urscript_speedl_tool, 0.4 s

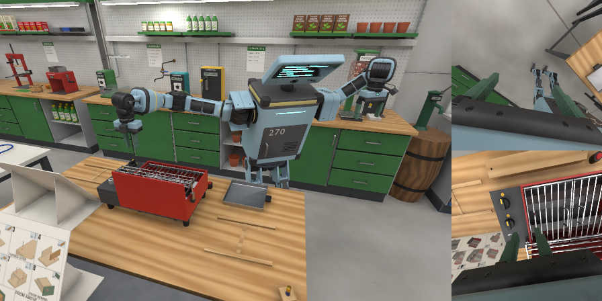R -431 467 950, 0 100 0, 98 0 -22, 32. L 688 357 1066, 0 100 0, -97 0 -24, 110. Base. Camera 1615, 0 46 89, 100 0 0

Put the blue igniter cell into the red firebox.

speedl(in_tool([0.000, 0.000, 0.000, 0.00, 0.00, 0.00]), a=5) # right
rq_move(181) # right
speedl(in_tool([0.000, 0.000, 0.000, 0.00, 0.00, 0.00]), a=5) # left
rq_move(0) # left
set_base([-0.036, 0.022, 0.095])
